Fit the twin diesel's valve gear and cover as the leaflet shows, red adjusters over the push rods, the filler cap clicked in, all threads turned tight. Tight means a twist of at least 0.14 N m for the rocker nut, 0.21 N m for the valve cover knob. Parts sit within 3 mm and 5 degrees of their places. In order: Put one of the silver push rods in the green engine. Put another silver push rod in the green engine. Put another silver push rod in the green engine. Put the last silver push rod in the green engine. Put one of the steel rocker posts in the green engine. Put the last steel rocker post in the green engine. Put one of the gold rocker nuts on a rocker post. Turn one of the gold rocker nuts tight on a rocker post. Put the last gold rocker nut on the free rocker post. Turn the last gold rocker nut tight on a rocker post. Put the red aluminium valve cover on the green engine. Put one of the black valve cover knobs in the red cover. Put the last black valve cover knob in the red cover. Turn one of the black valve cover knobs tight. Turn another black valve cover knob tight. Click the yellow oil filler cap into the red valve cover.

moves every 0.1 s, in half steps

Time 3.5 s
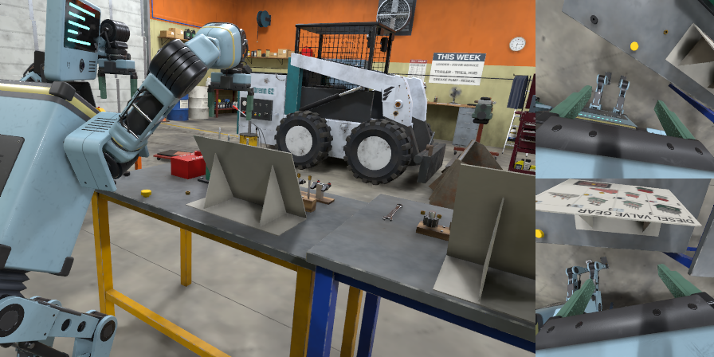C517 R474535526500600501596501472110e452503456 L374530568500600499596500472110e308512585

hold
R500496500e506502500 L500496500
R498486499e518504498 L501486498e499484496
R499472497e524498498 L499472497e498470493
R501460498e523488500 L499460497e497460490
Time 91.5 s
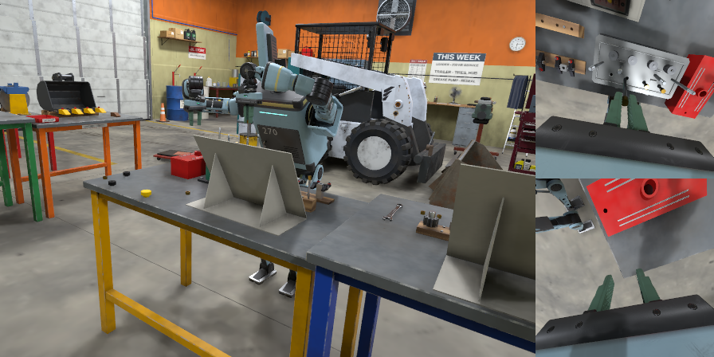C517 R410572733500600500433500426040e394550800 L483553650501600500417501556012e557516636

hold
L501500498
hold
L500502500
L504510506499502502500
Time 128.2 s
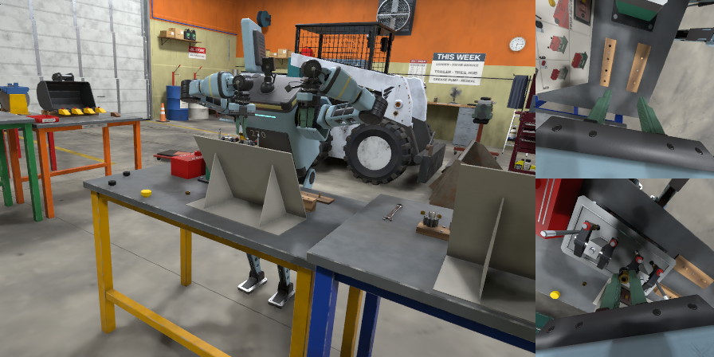C517 R478566645500600500597500524016e415526686 L543549605500600500556500583046e610530616

R539506497498482499500e530502481
R513502498500494500500e511502493
R500500500
hold
hold
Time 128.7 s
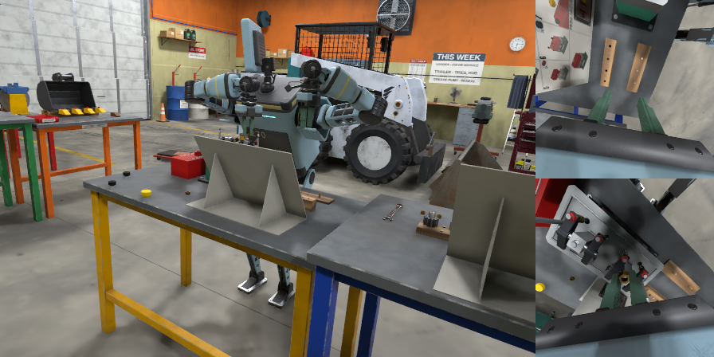C517 R484567645500600500595500532016e419527684 L543549605500600500556500583046e610530616

hold
R500502487
R502504477
R503506480498500499500
R502510488
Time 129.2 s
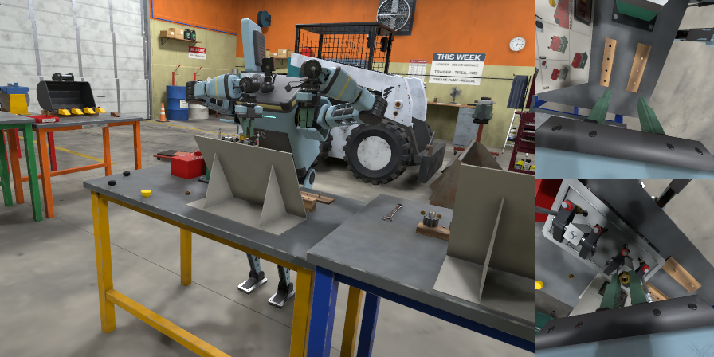C517 R484568641500600500595500532016e420527683 L543549605500600500556500583046e610530616

R501510496
R500510500
R500510500
R500508500
hold
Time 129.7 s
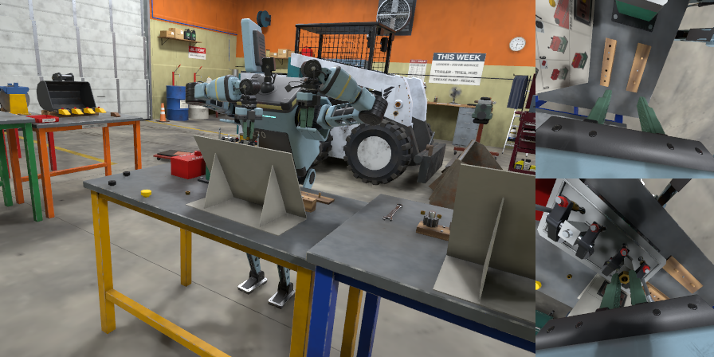C517 R484570641500600499595500531016e420529682 L543549605500600500556500583046e610530616

R499506502502508501500
R497506501502546501500
R497506501500588500500e498484506
R497506501500608500500
R497506501502612501500e500480506
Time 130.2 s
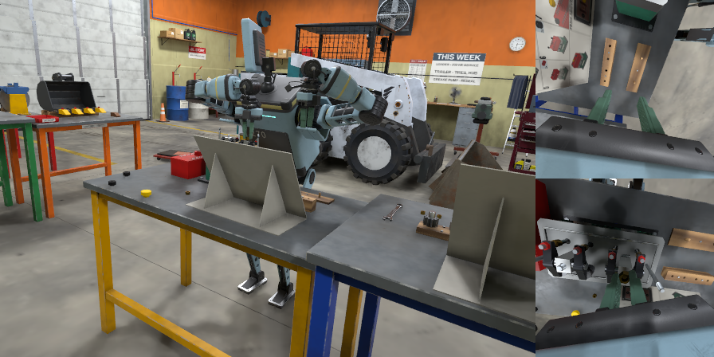C517 R484570641500600499595500468016e420526683 L543549605500600500556500583046e610530616

R497506501502612501500
R497506501502612501500e500482506
R497506501503612499500e502478507
R497506501501612498500
R497506501502612501500e504476508
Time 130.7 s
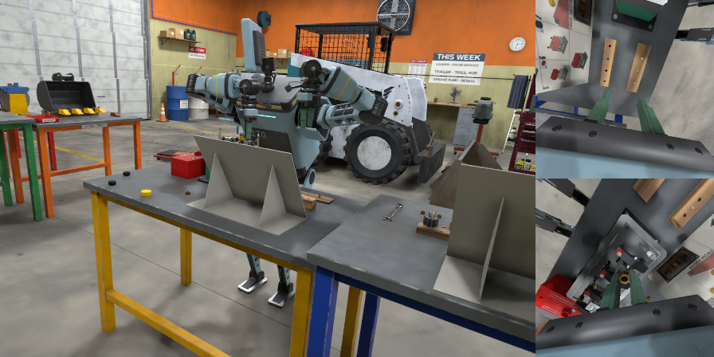C517 R484570641500600500521500402016e421520685 L543549605500600500556500583046e610530616

R497506501502614501500
R497506501502614501500e506474508
R497506501502612501500
R497506501502612501500e507474509
R497506501502614501500
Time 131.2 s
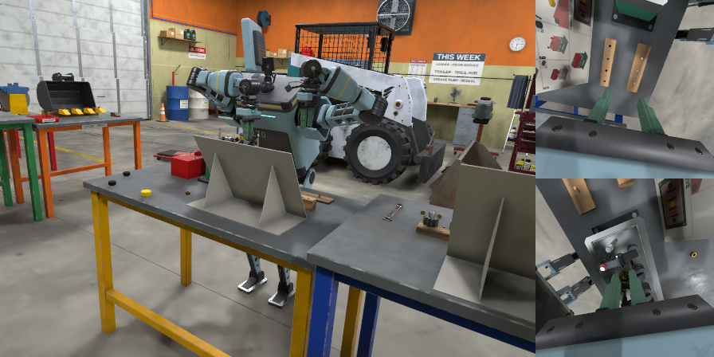C517 R484570641500600500427500432016e423513687 L543549605500600500556500583046e610530616

R497506501502614501500e509470512
R497506501502612501500
R497506501500612500500e512468513
R497506501500614500500
R497506501502612501500e516468514
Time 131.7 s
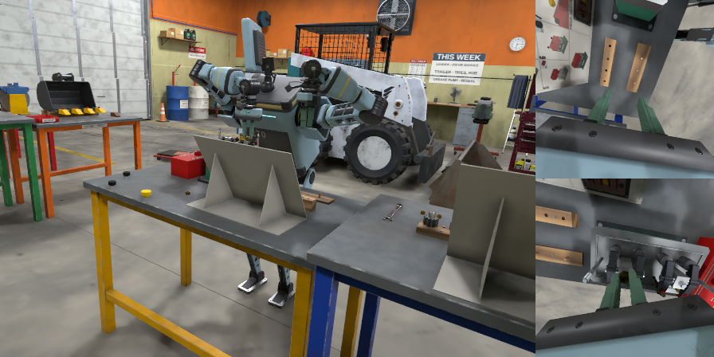C517 R485570641501600500404501530016e426505690 L543549605500600500556500583046e610530616

R497506501502612501500
R497506501502612501500e522466516
R496506501500614500500
R496508501500614500500e528464516
R496506501502606501500e531466515
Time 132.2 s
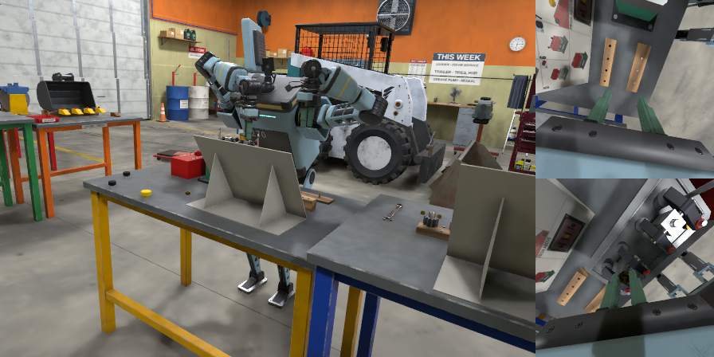C517 R485570641501600500476501597016e432495695 L543549605500600500556500583046e610530616

R495506502502566501500
hold
hold
R495506502499502502500
hold
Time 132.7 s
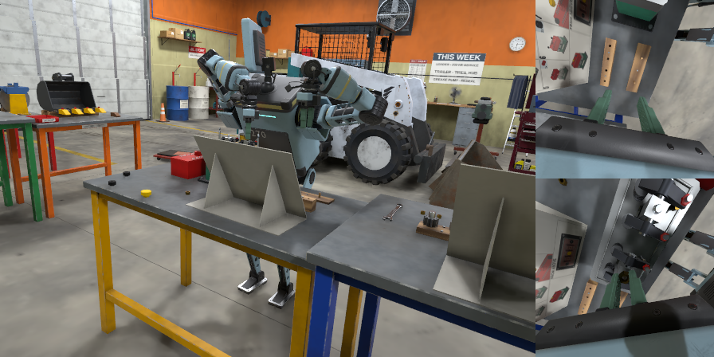C517 R485570641501600499496501600016e435492696 L543549605500600500556500583046e610530616

hold
R495506502502500501513
hold
hold
hold
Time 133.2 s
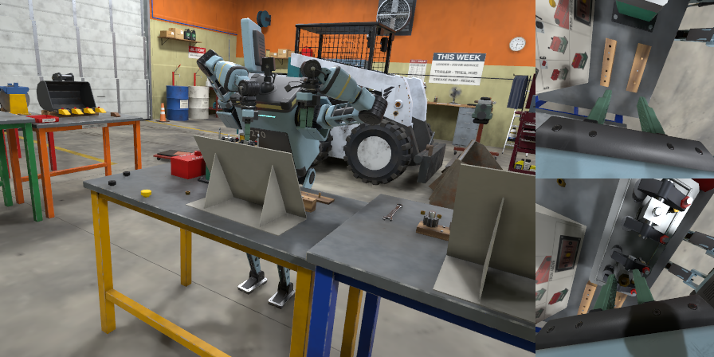C517 R484571641501600500496500600029e434493696 L542549605500600500556500583046e610530616

R502500501499492502500
R502500501500454500500e465542479
R502500501500412500500e437584461
R497500497500394500500
R499500497500390500500
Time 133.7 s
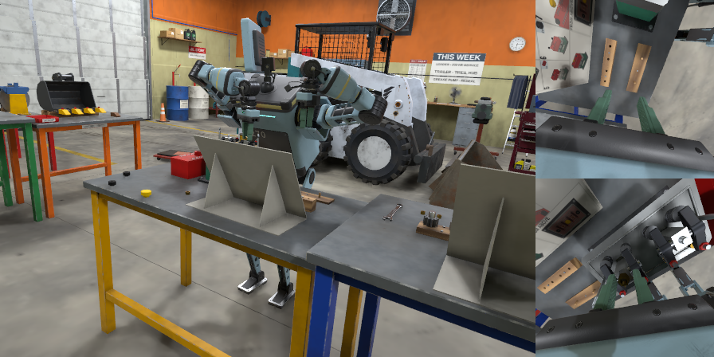C517 R484571641500600500437500577029e426505690 L542549604500600500556500583046e610530616

R502498501500390500500
R500498500500390500500
R498500499500388500500e491528490
R500502500500390500500
R502500501500390500500
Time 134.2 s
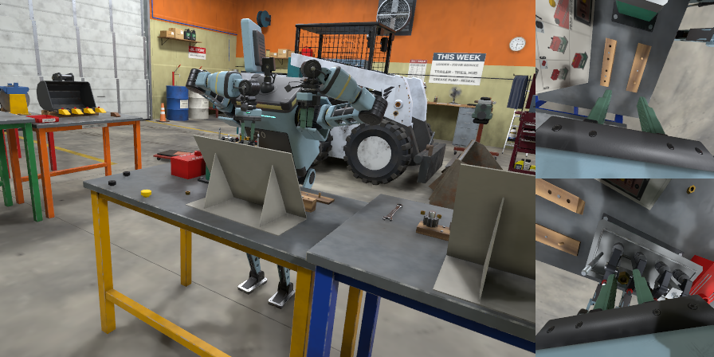C517 R484570641500600501401500485029e422514687 L543549605500600500556500583046e610530616

R500500500498388499500e494522492
R501500498498388499500
R500500500500390500500e498518493
R500502500500392500500e499512496
R500500500500392500500
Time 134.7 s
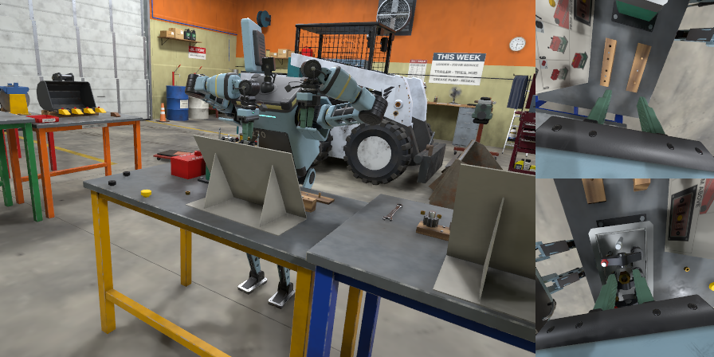C517 R484571641501600500462501407029e421520685 L543549605500600500556500583046e610530616

R500500500500392500500
R500500500500390500500e498522493
R500500500500390500500
R502500501497388501500e503518492
R502500501498388499500
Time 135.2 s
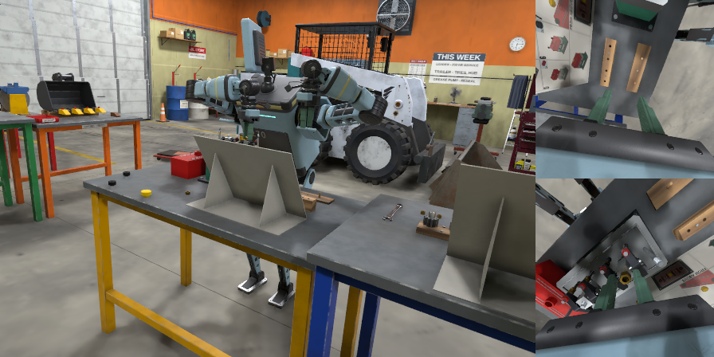C517 R484570641500600500560500420029e420526683 L543549605500600500556500583046e610530616

R500500500500388500500e499516496
R500500500500390500500
R500500500500390500500
R500500500500388500500e501514496
R501500498500394500500
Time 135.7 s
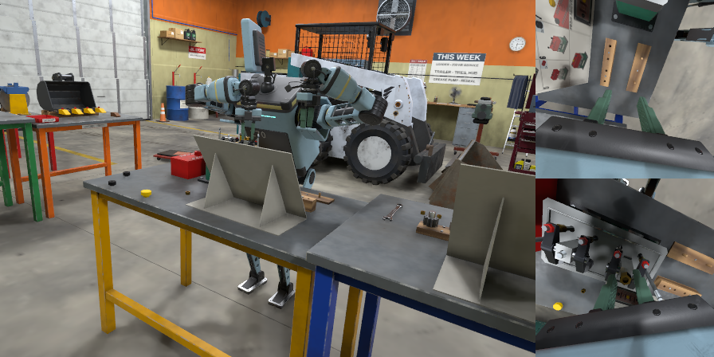C517 R484571641500600501599500511029e420531682 L543549605500600500556500583046e610530616

R500500500498430499500
R500500500
R500500500500496500500
hold
R500500500500500500471
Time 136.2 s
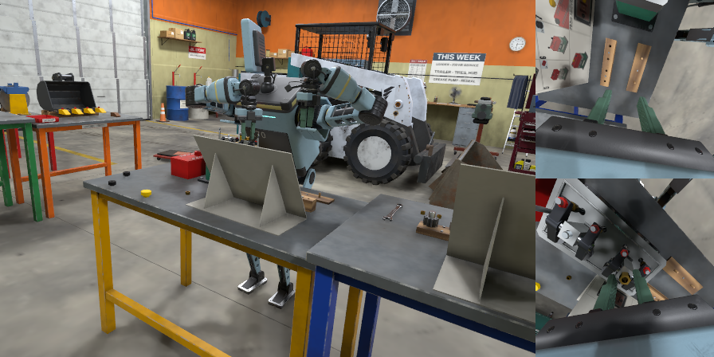C517 R484570641501600501595499532028e420532682 L543549605500600500556500583046e610530616

hold
hold
hold
R500500500500506500500
R500500500500542500500
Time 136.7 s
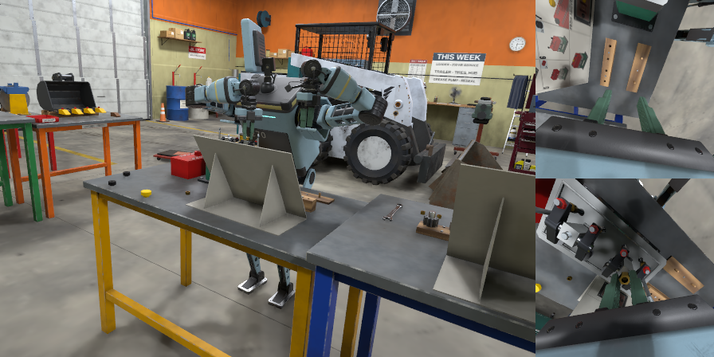C517 R484570641501600500596499526017e420532682 L543549605500600500556500583046e610530616

R500502500500584500500e499486504
R498502499500606500500
R498502499502610501500e501480504
R498502499502612501500
R497502501500610500500
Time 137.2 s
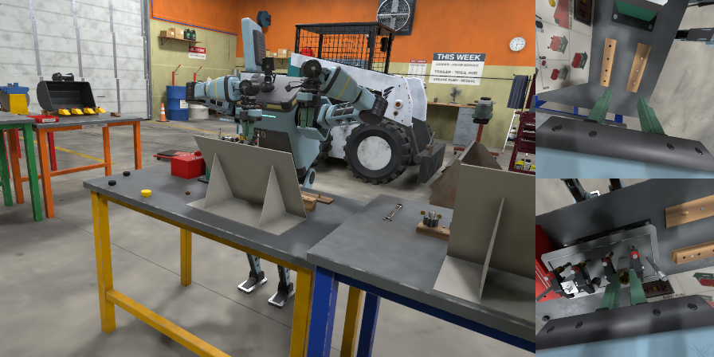C517 R484570641501600500575500434016e420528683 L543549605500600500556500583046e610530616

R497502501500610500500e500478506
R497502501502612501500
R497502501502612501500
R497502501502612501500e502478507
R497502501502612501500
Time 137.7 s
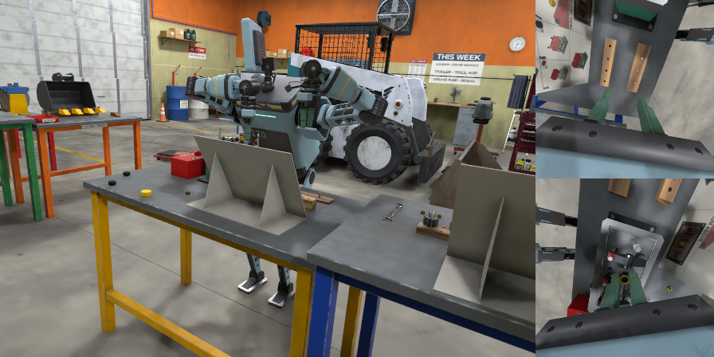C517 R484571641501600500481500402016e420522684 L543549605500600500556500583046e610530616

R497502501502610501500e506474506
R497502501502610501500
R497502501502612501500e508472507
R497502501502612501500
R497502501502612501500
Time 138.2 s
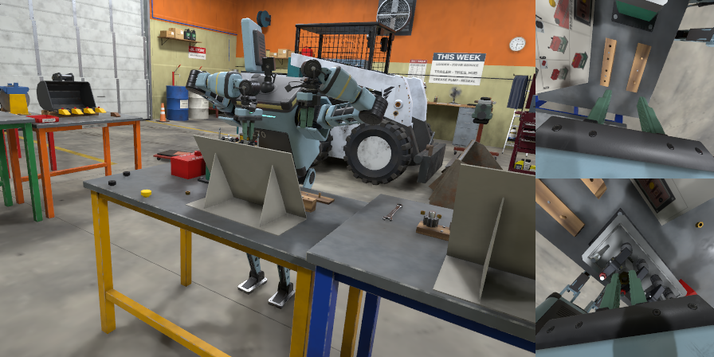C517 R484571641501600500406501466016e422515686 L543549605500600500556500583046e610530616

R497502501502612501500e507472511
R497502501502610501500
R497502501502610501500e512466513
R497502501502612501500
R497502501502612501500
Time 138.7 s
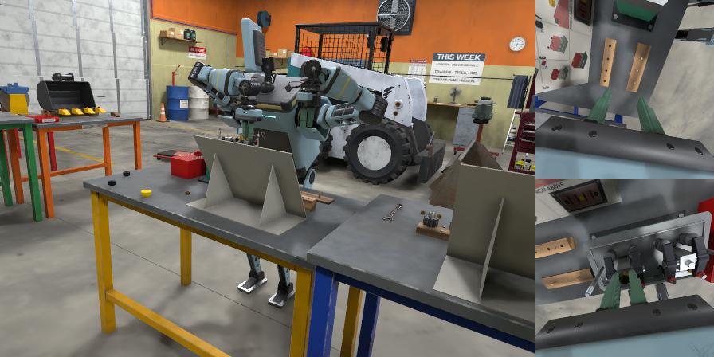C517 R484571641501600500423500564016e425507689 L543549605500600500556500583046e610530616

R497502501502612501500e516466514
R497502503502612501500
R495502502502606501500e520466516
R495502502502570501500
hold
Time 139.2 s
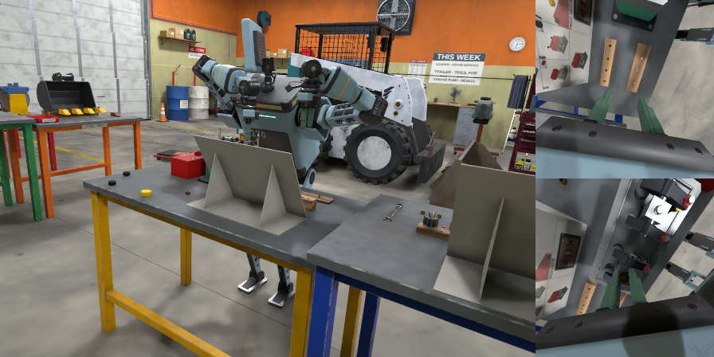C517 R485571641501600500496500600016e429499693 L543549605500600500556500583046e610530616

hold
hold
R496502501499500502513
hold
hold
hold
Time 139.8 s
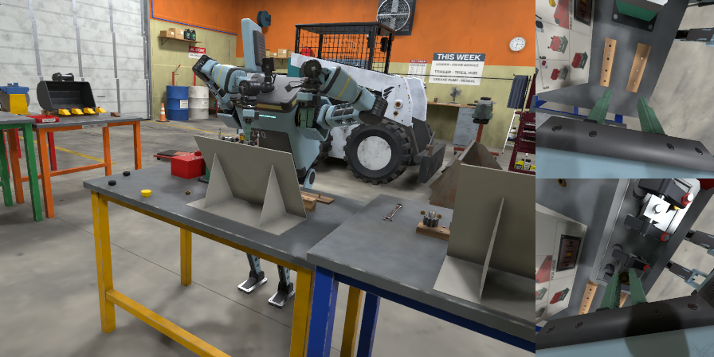C517 R485571641501600500497500600016e429499693 L543549605500600500556500583046e610530616

hold
hold
hold
hold
R502500501502478501500e486520491
R502500501500434500500
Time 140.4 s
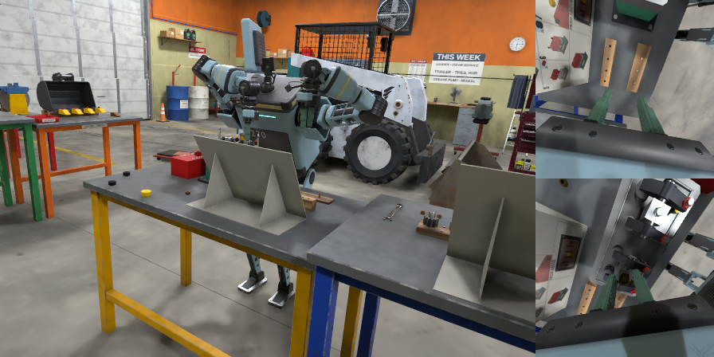C517 R484571641500600500490500600029e428500692 L543549605500600500556500583046e610530616

R500500500501402498500
R500500500500392500500
R500500500500390500500
R500500500500388500500e489530488
R500500500500390500500
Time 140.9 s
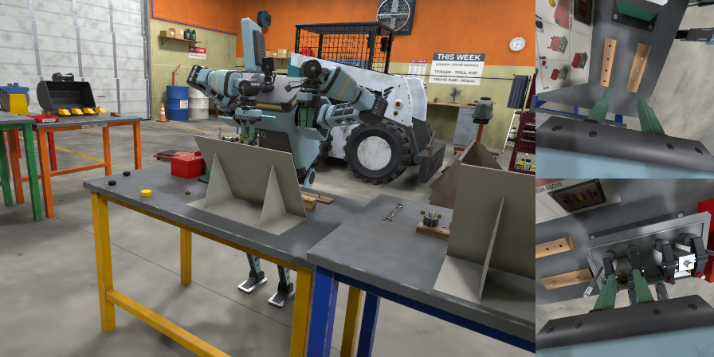C517 R484571641500600501412500547029e423511688 L543549605500600500556500583046e610530616

R500500500500390500500
R500502500500388500500e493530489
R501500498500390500500
R502500501500390500500
R502500501500392500500e499522491
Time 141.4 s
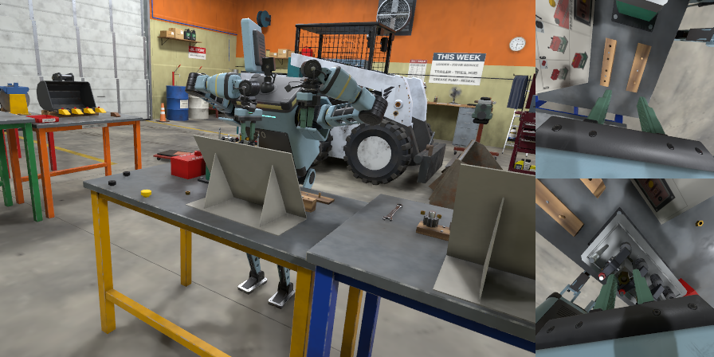C517 R484571641500600501415501448029e421519685 L543549605500600500556500583046e610530616

R500500500500392500500e499508497
R500500500500390500500e499508497
R500500500500390500500
R500500500498390499500e498518495
R500500500498388499500
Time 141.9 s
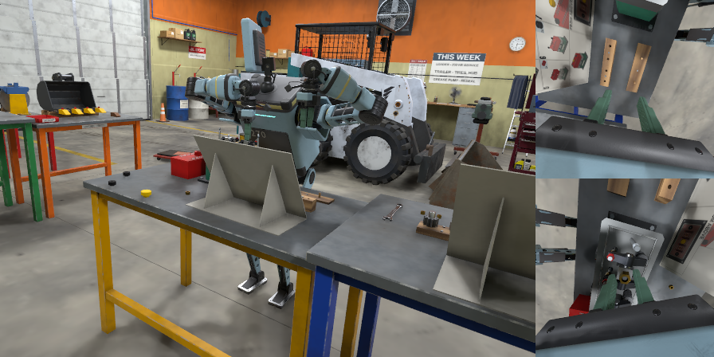C517 R484571641501600500499500400029e420523684 L543549605500600500556500583046e610530616

R500500500500388500500
R502500501500388500500e500520494
R500502500500388500500
R500500500500390500500
R500500500500390500500e502518494
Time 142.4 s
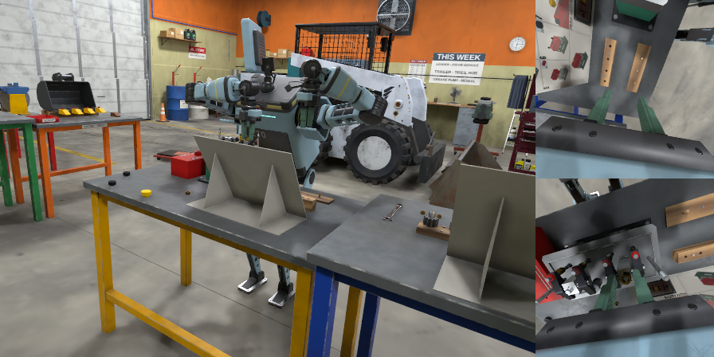C517 R484571641501600501586500449029e420529682 L543549605500600500556500583046e610530616

R500500500498388499500
R500500500498390499500e501512496
R500500500499406502500
R500500500499448502500
hold
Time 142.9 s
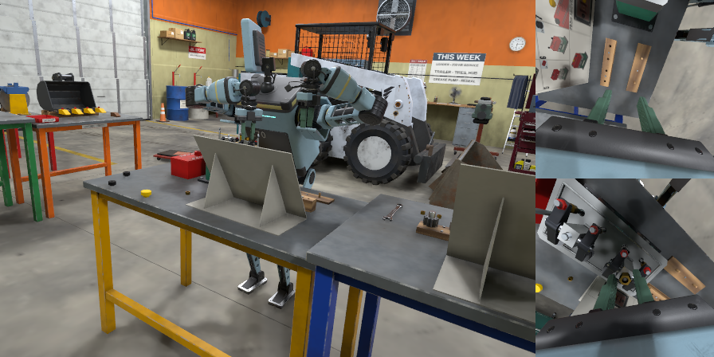C517 R484571641500600500595500531029e420532681 L543549605500600500556500583046e610530616

hold
R500500500501500498471
hold
hold
hold
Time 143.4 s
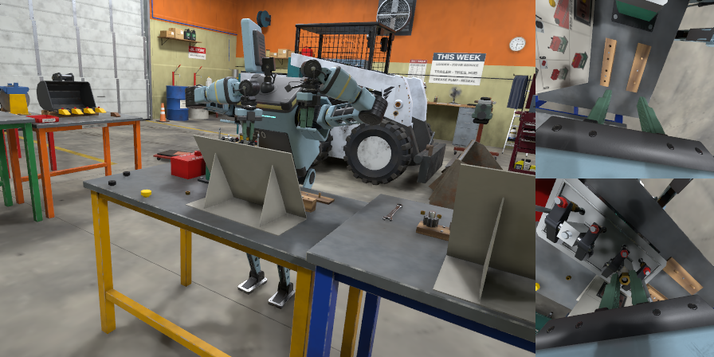C517 R484571641501600501595499532018e420533681 L543549605500600500556500583046e610530616

R500500500499504502500
R500500500499538502500
R500500500500582500500e499486504
R498500499500606500500
R498500499500610500500e498482506
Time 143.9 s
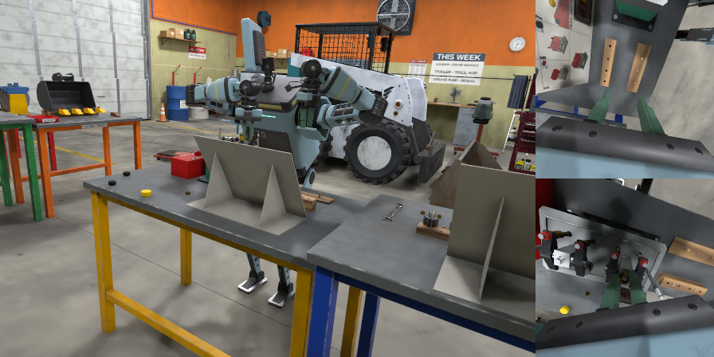C517 R484571641500600500598500482016e420530682 L543549605500600500556500583046e610530616

R498500499500610500500
R498502499500610500500e501482504
R498502499500612500500
R498502499500612500500e500478506
R496502501500612500500
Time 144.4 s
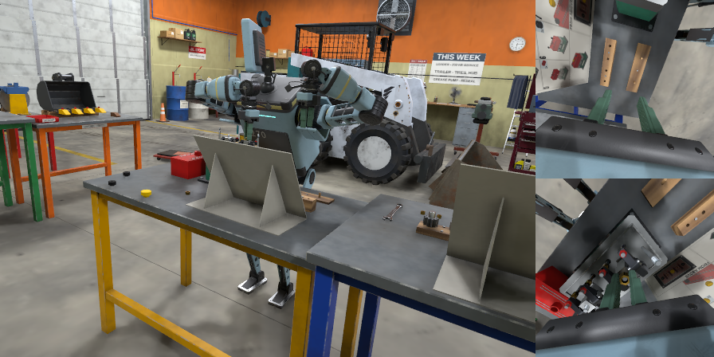C517 R484571641500600500534500406016e420525683 L543549605500600500556500583046e610530616

R496502501500610500500e497478509
R496502501500610500500
R496502501502612501500e504474508
R496502501502612501500
R497502503500612500500
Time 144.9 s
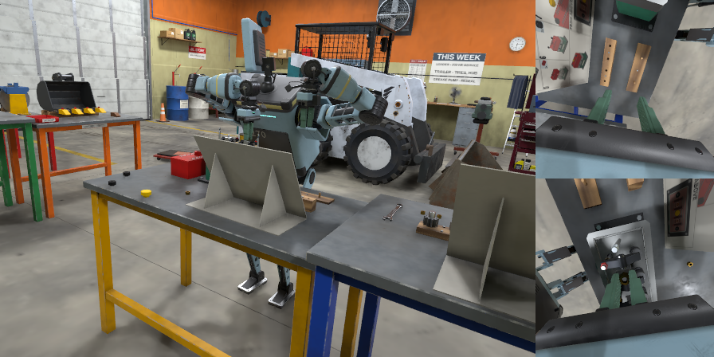C517 R484571641500600500437500422016e421519685 L543549605500600500556500583046e610530616

R497502503500612500500e503474510
R497502503502612501500
R497502503502612501500e507470511
R497502503502612501500
R497502503502610501500e509470512
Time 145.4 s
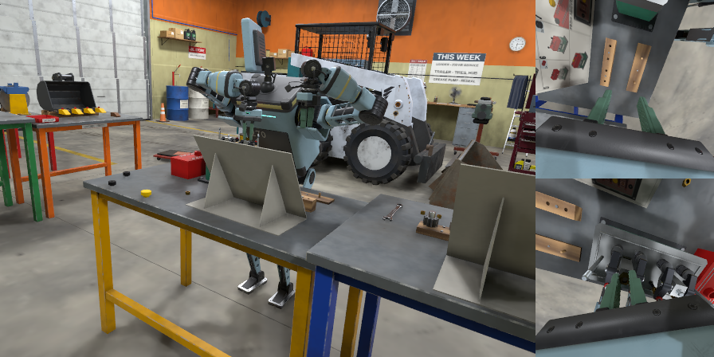C517 R484571641500600500401500516016e423512687 L543549605500600500556500583046e610530616

R497502503502610501500
R497502503502610501500e512468513
R497502503500610500500
R497502503500612500500e518464515
R497502503502608501500
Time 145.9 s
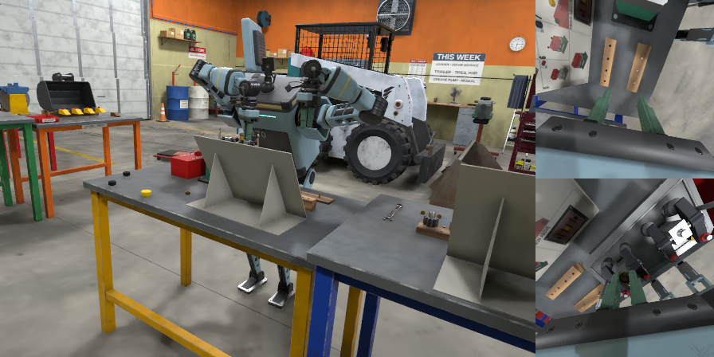C517 R484571641500600500463500593016e427503691 L543549605500600500556500583046e610530616

R497502503502574501500
R497502501500530500500
hold
hold
R497502501500500500513
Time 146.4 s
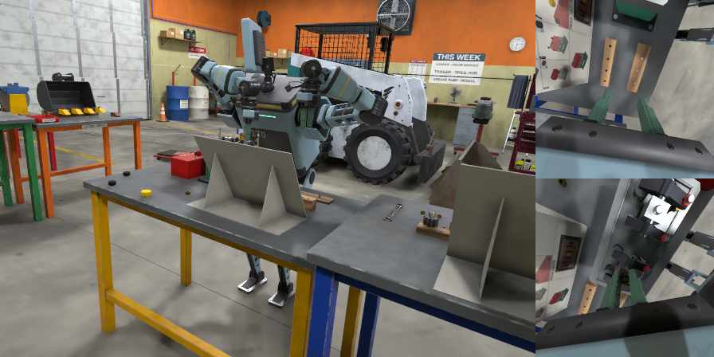C517 R484571641500600500496500600016e428501692 L543549605500600500556500583046e610530616

hold
hold
hold
R502500501500482500500e492514493
R502500501500440500500
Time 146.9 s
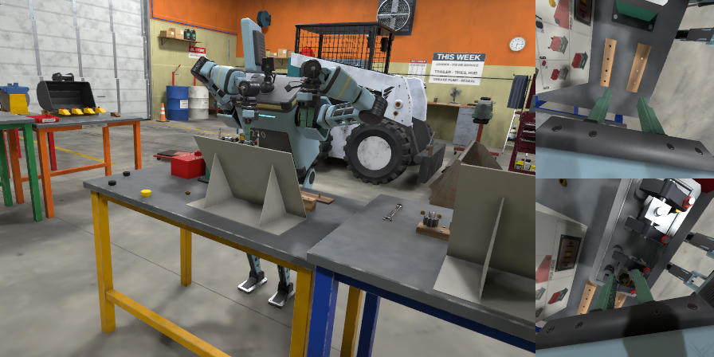C517 R484571641500600500491500600029e427502692 L543549605500600500556500583046e610530616

R500500500500404500500
R500500500500390500500
R502500501500388500500
R500500500500388500500
R500500500500390500500e493528489
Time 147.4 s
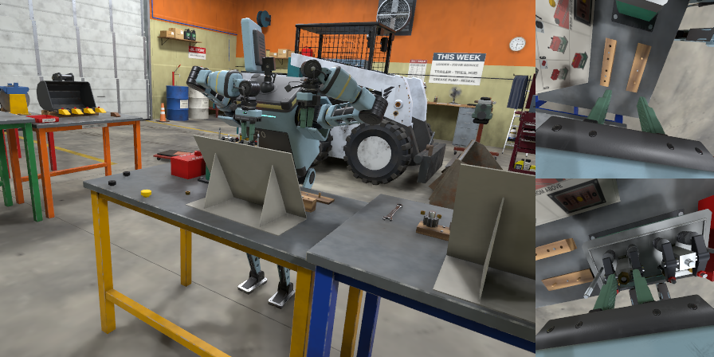C517 R484571641501600500413500549029e422512688 L543549605500600500556500583046e610530616

R500500500500390500500
R502500501500388500500
R500500500500388500500e497524490
R500500500499390502500
R500500500499392502500e499512496
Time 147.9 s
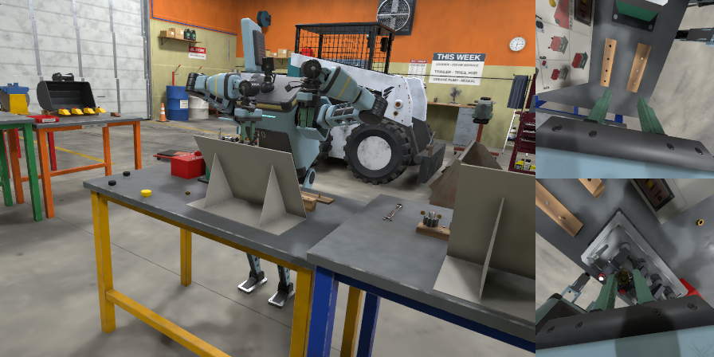C517 R484571641500600500414500450029e421519685 L543549605500600500556500583046e610530616

R500502500500394500500e499512496
R500500500500392500500
R500500500500390500500e498518495
R500500500500390500500
R500500500500388500500
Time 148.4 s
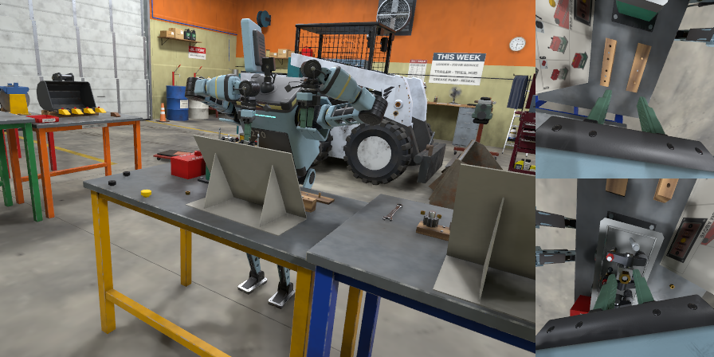C517 R484571641500600500498500400029e420524684 L543549605500600500556500583046e610530616

R500500500500388500500e498520495
R500500500500390500500
R502500501500388500500
R502502501500388500500e502518494
R501500498498390499500
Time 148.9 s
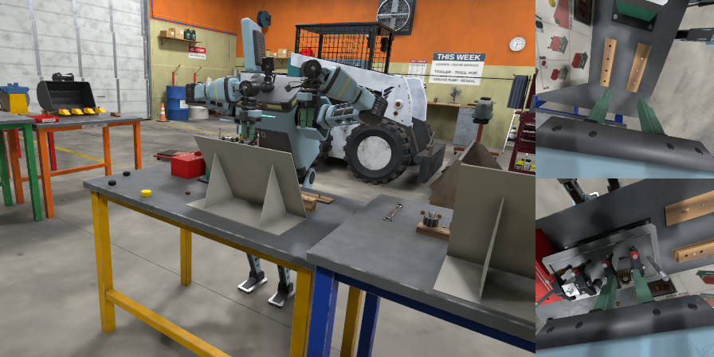C517 R484571641500600501585500447029e420530682 L543549605500600500556500583046e610530616

R500500500498388499500
R500500500500388500500e501514496
R500500500500402500500
R500500500500444500500
hold
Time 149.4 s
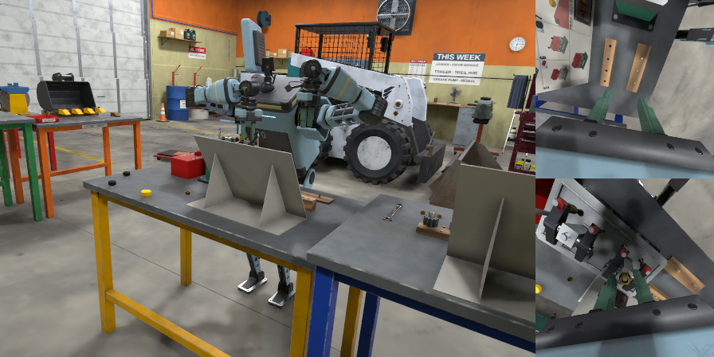C517 R484571641500600501595499531029e420533681 L543549605500600500556500583046e610530616

hold
R500500500500500500471
hold
hold
hold
